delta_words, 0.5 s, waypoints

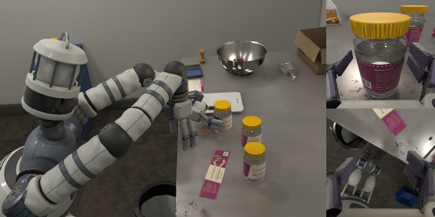R -14 728 986, 0 100 0, 46 0 -89, 93. L 164 884 1305, 91 14 -40, -41 0 -91, 102. Camera 948, -5 53 85, 100 10 0

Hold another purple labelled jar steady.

R right 0 L left 67 up 36 away 26
